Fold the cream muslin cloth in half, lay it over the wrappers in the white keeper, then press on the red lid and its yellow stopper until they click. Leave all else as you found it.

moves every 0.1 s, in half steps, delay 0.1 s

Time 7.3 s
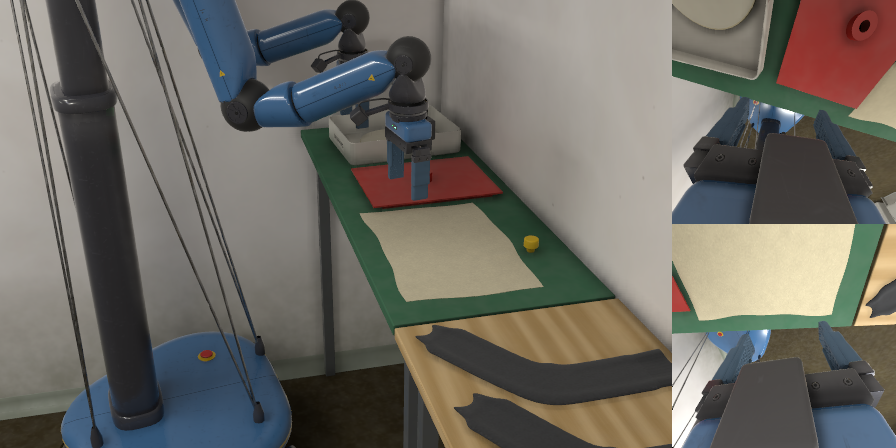C526 R528646584500600500533500405094e457613609 L507651694500600500533500405094e431610711

hold
B499499501
B498496503
B497492506
B495489509
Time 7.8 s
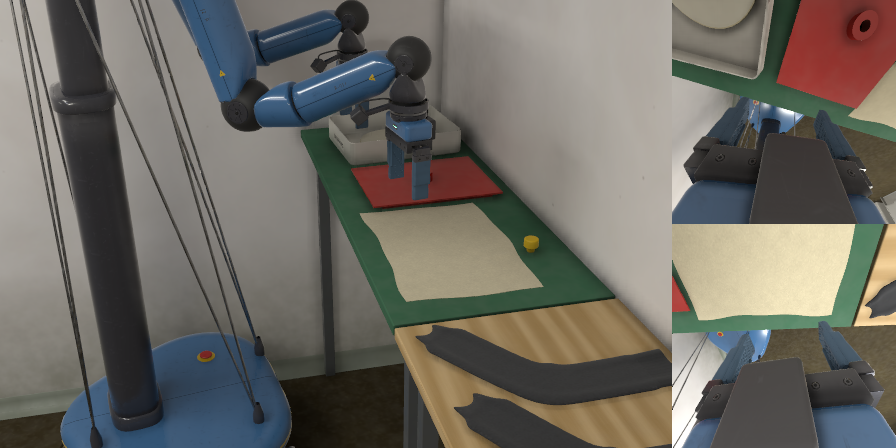C526 R529646584500600500533500406094e457613608 L507651694500600500533500406094e431610710

B492485512
B491481514
B490478517
B488475520
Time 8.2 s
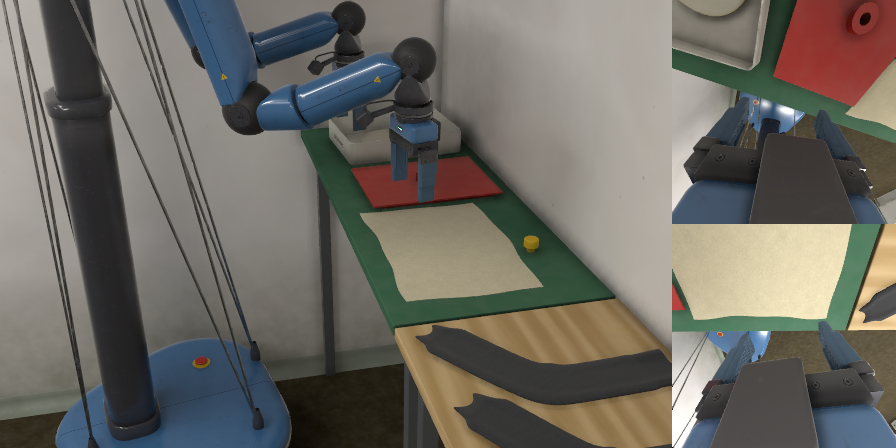C526 R531646581500600500537500407094e458613603 L505651690500600500537500407094e428610704

B487472523
B486468525
B484466526
B483464528
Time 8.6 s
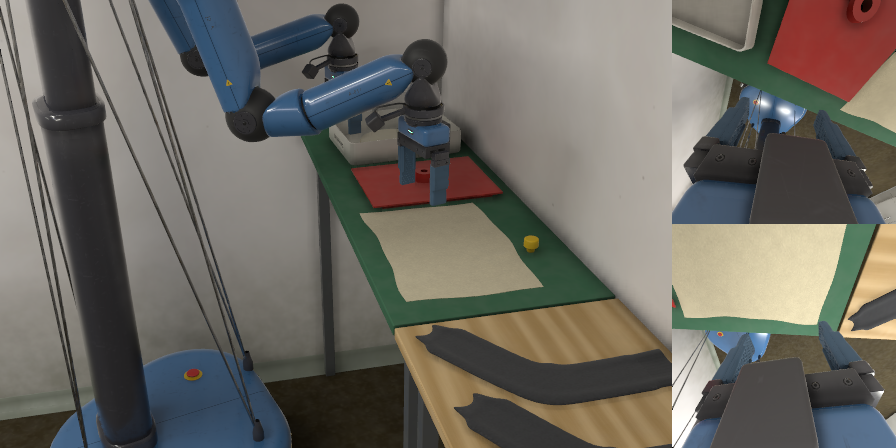C526 R535646577500600500544500410094e461613594 L501651683500600500544500410094e424610693

B483462530
B482459532
B481458533
B480457534
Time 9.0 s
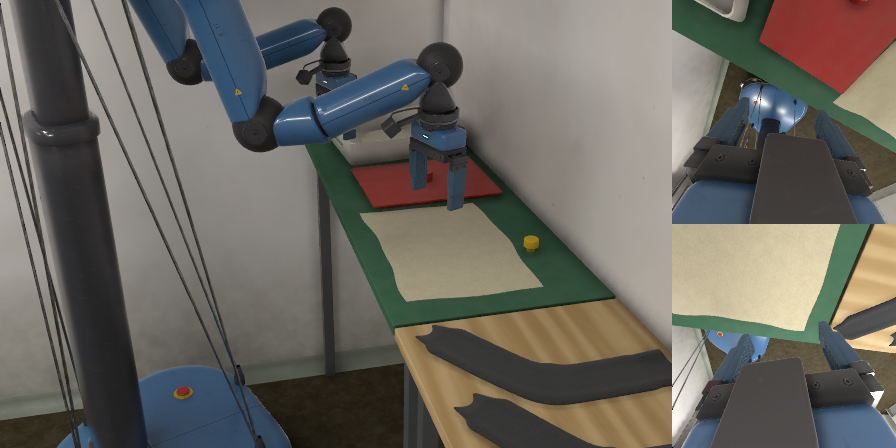C526 R541646571500600500552500415094e465613581 L497651674500600500552500415094e419610676

B480456534
B480455535
B480455535
B480455535
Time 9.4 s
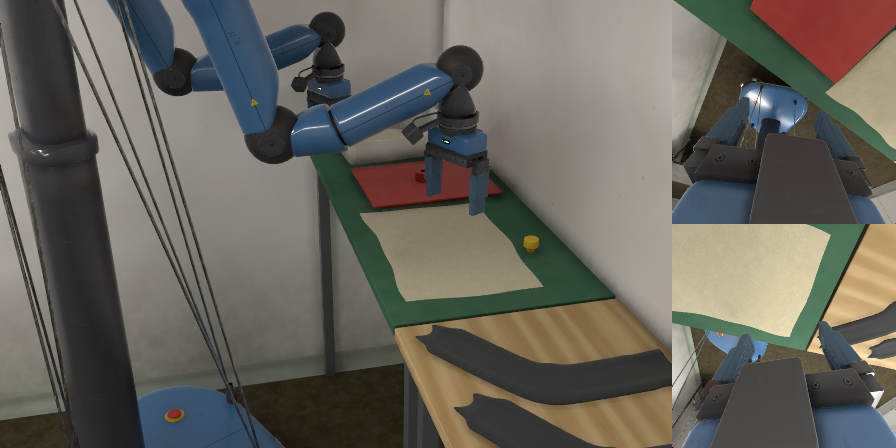C526 R548646565500600500561500421094e472613567 L493651662500600500561500421094e416610657

B480455535
B480455535
R500500500 B480457534
B481458533
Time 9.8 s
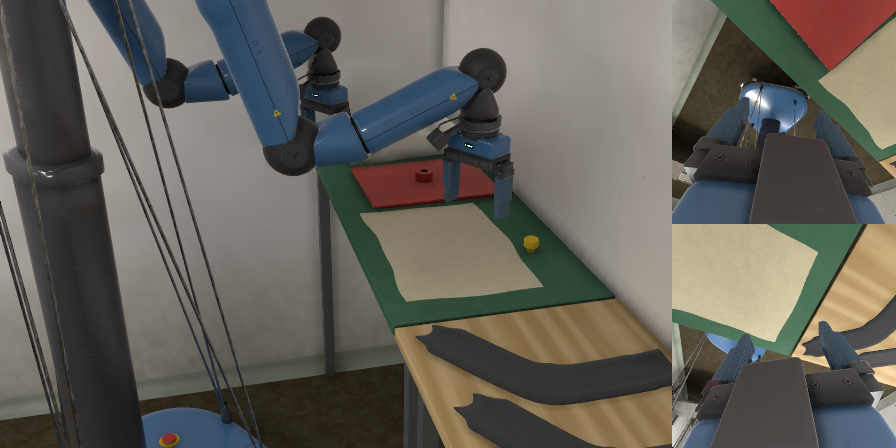C526 R556646561500600500569500428094e480613554 L491651651500600500569500428094e415610637

B482460532
B483462530
B483464529
B484466527
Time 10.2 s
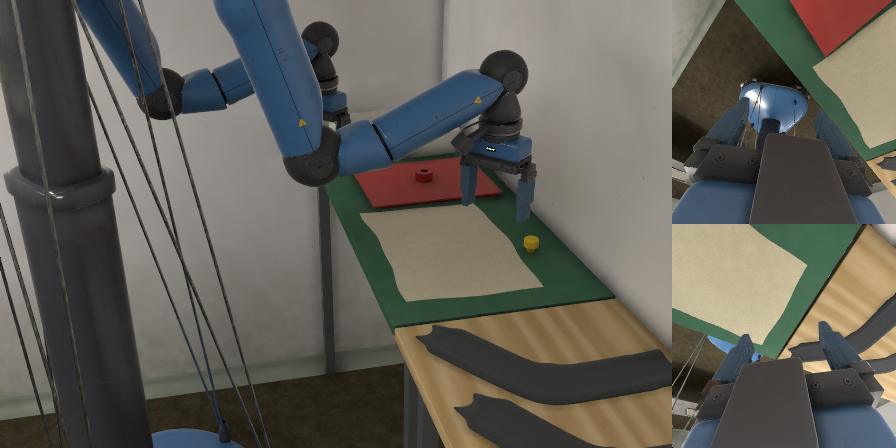C526 R564646557500600500576500435094e489613543 L490651641500600500576500435094e416610619

B486468525
B487471522
B488474520
B489478517
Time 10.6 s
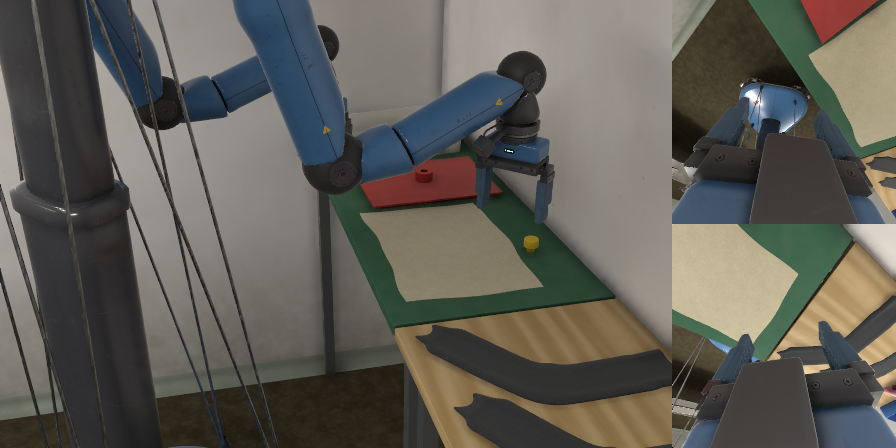C526 R570646555500600500581500441094e496613535 L490651633500600500581500441094e418610605

B491481515
B493485512
B494488510
B496492507
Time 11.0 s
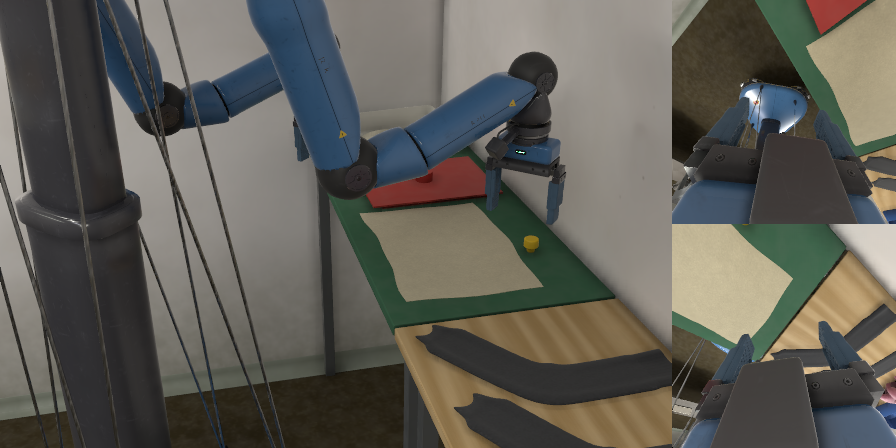C526 R574646554500600500583500444094e501613530 L491651628500600500583500444094e419610597

B498496503
hold
hold
hold
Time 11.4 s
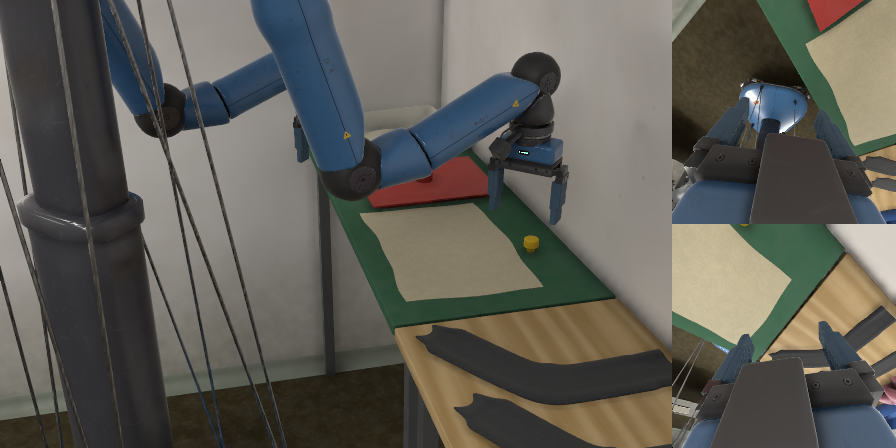C526 R574646554500600500584500445094e503613529 L491651627500600500584500445094e420610594

hold
hold
hold
R501516527500514500460 L519512483500514500460
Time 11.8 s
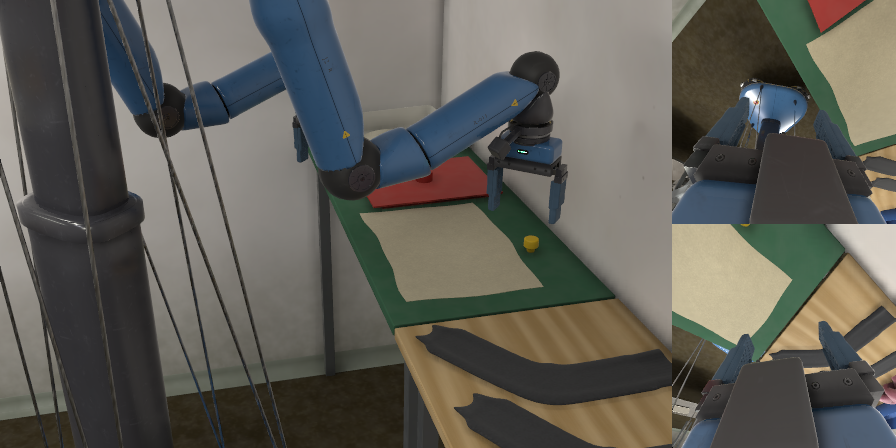C526 R574646554500600500584500445094e503613529 L491651627500600500584500445094e420610594

R501532556500526500460 L539526465501528498460
R502538569500532500460 L547532457501532498460
R503540573500536500463 L550534456501534498500
R504542576500536500500 L550534454501536496466
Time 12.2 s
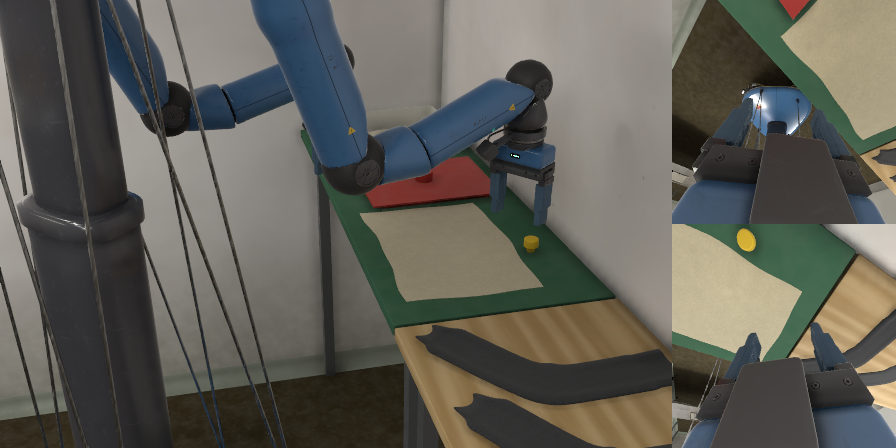C526 R575653566500600499571500429066e504612532 L499657620501600500571500429077e423609593

R503542573502536501500 L548534453501536496500
R501540573502536499500 L550532454501536496500
R502540575502534499500 L550532454501536496500
R504540576502534501500 L550532456501534498500
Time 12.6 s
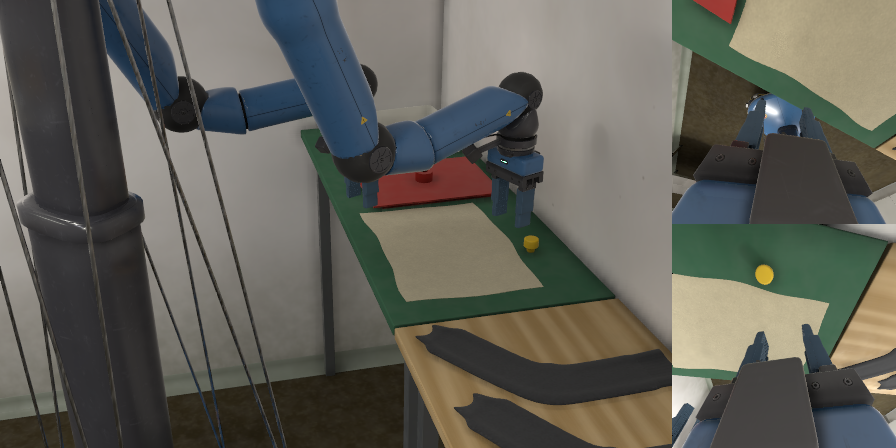C526 R575663582500600500549500413050e508610538 L510665609503600501548499412050e430606590

R502542575500536500500 L550534456501534498500
R503542573501536498500 L548534455501536496500
R502544567502534499500 L545536458501534496500
R502546546502524501500 L531542471501522498500
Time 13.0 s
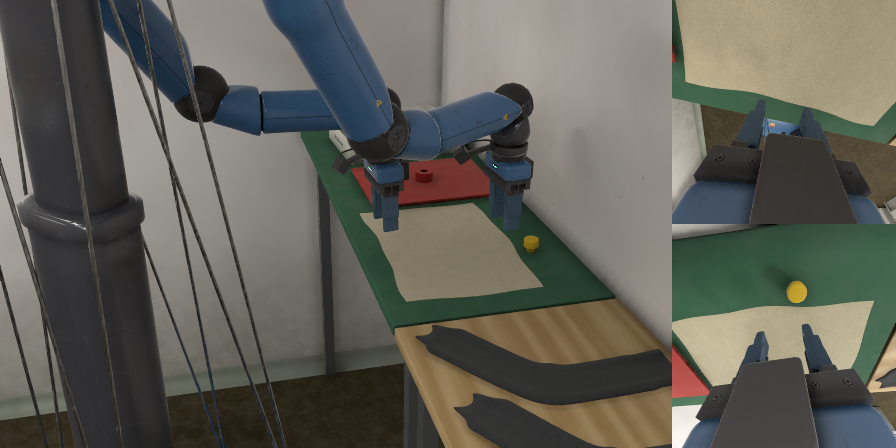C526 R576672599500600500523499403050e513605548 L521673599504600501523500403050e439601588

R500546523500512500500 L517544484501510498500
R499528510 L506528493501504498500
R499508502
hold
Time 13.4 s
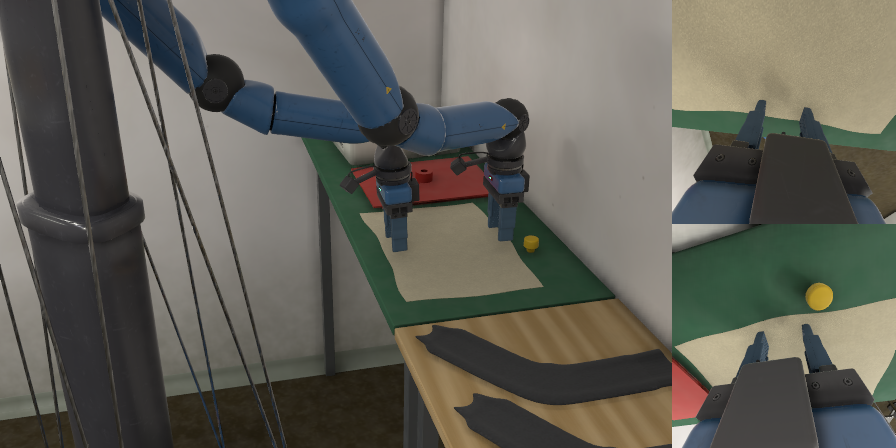C526 R576680604500600499515499401050e517601554 L525680596505600501515500401050e446596587

hold
hold
L500500500
R500506500 L501508498
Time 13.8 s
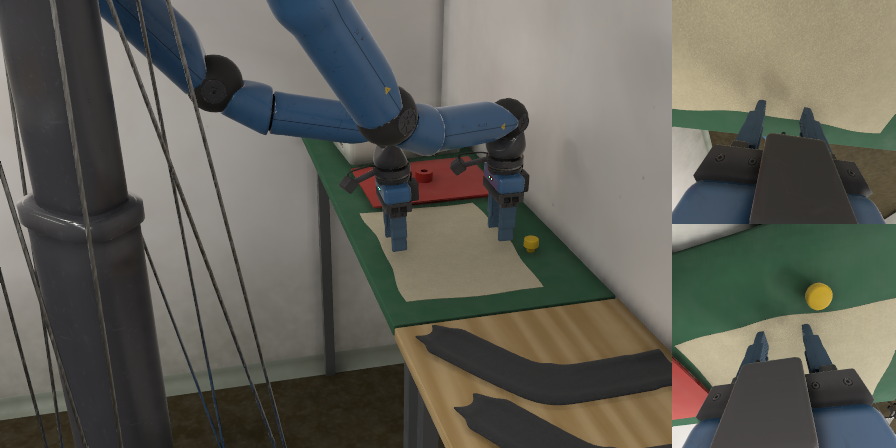C526 R576680604500600500515500401050e517601554 L524680596506600501515500401050e446596587

R500518500502500501500 L499520498
R499524502 L498526499
R500522500 L500522500
R500514500 L500514500499498502500
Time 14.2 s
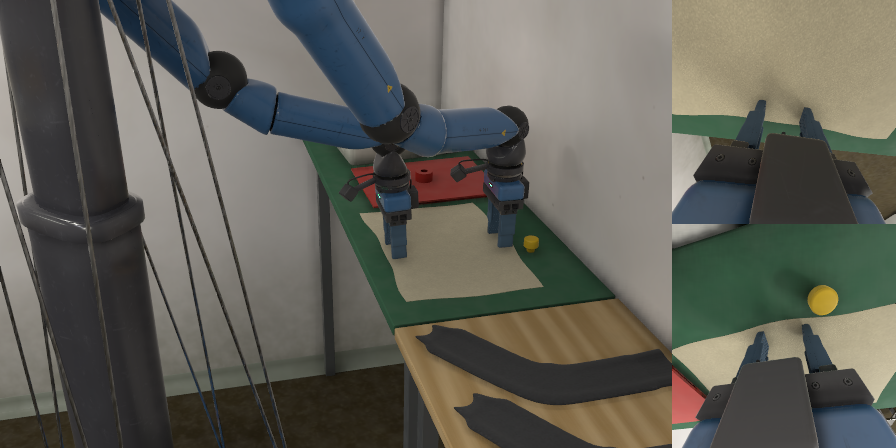C526 R576684604500600501515501401050e518600554 L524685596505600501515500401050e448595587

hold
R498506499 L498508499500500500500
hold
hold
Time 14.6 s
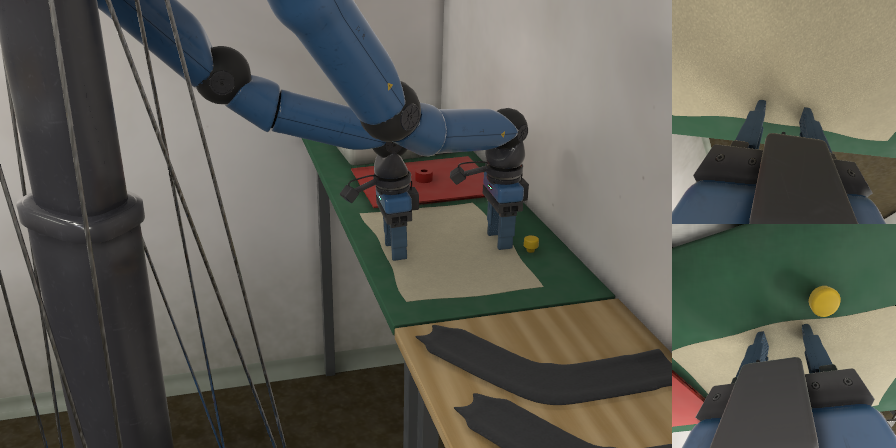C526 R576685604501600500515500401050e519600555 L524685596505600501515500401050e450593587

R500506500499500502490 L500508500500500500490
R500508500499502502490 L500506500500502500490
R500506500502502501490 L500506500500502500490
R500506500502500501500 L500506500500500500490
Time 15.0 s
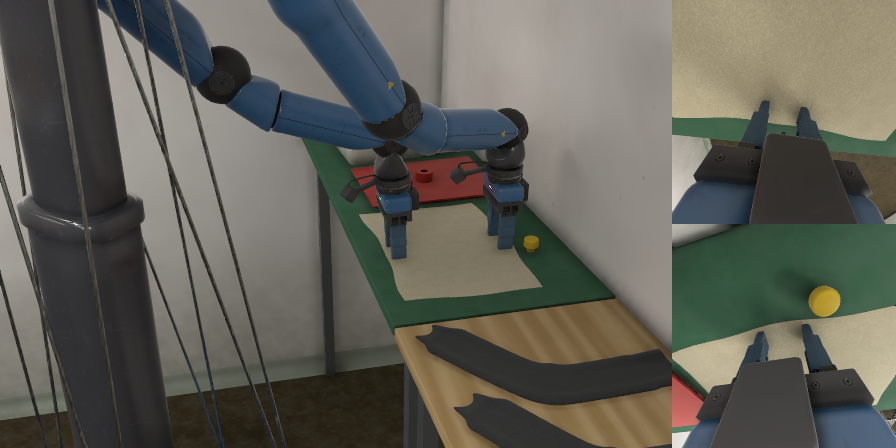C526 R576685604500600500514500401050e519599555 L525685596505600501514500401041e450593587

R498508499499498502490 L500506500500498500490
R499508502499498502490 L500506500500498500490
R499506502502500501490 L500506500500498500490
R500506500502500501490 L498506501500498500490
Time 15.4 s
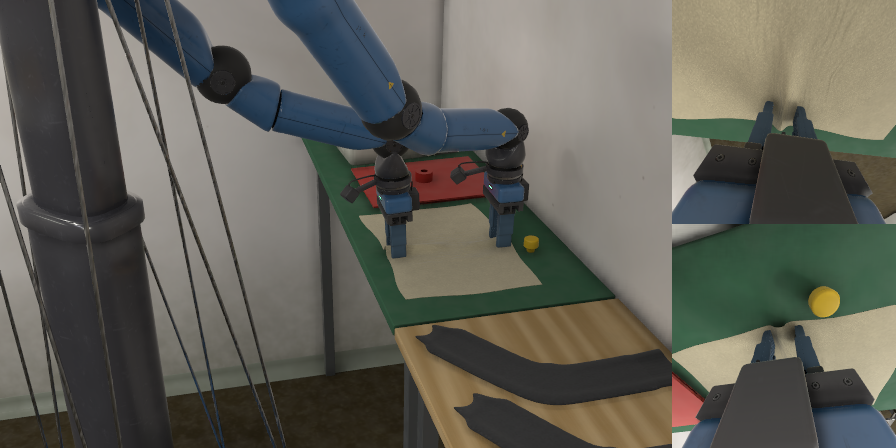C526 R576685604500600500515500401026e519599555 L525685596505600501515500401029e450592587

R498508499499498502490 L498506501500500500490
R498508501499498502490 L498506501500500500490
R498506501502498501492 L498506501500498500490
R498506501502498501494 L498506501500498500494
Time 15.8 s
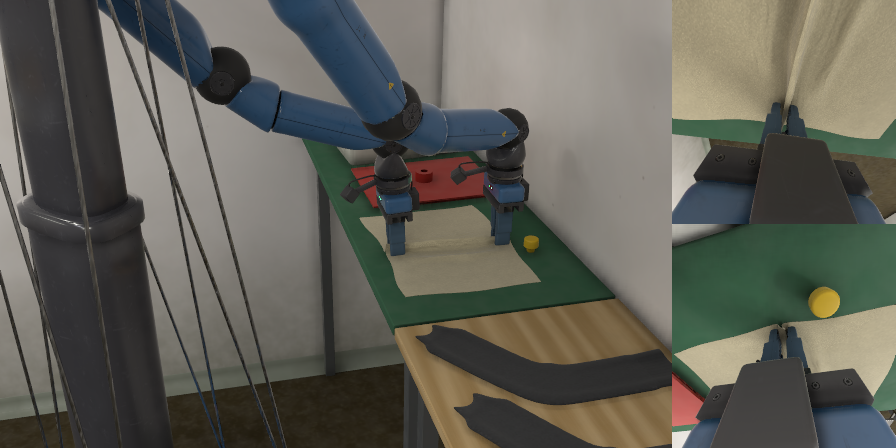C526 R576685604500600500516500401010e519599555 L525685596505600501516500401009e450593587

R498508501499500502495
R499508502499500502495 L498506499499500502495
hold
hold
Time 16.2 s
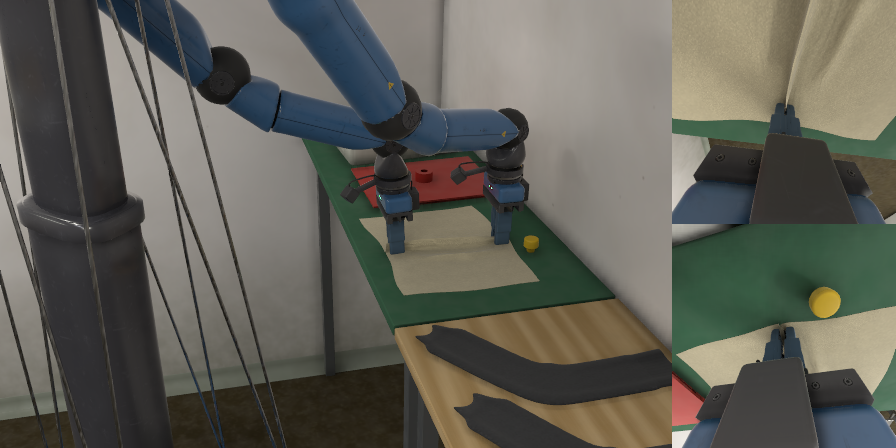C526 R576685604500600500516500401008e519599555 L525685596505600501517500401002e450593587

hold
R498468501 L497472497497502503500
R496428501501500502500 L495436496495502505500
R498402501501500502500 L498410499495502505500
R498392499501500502500 L496396499
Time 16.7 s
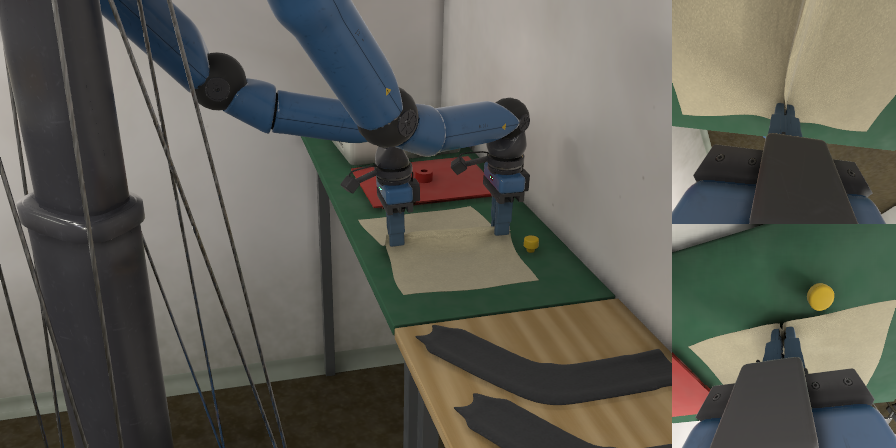C526 R576678604499600501516501401008e517602553 L525678596504600499516499401002e446596587

R498390499 L498392499
R502392501502500501500 L501392502498500501500
R512394510510496503500 L511394505496496501500
R521396520516494502500 L523398508492492498500
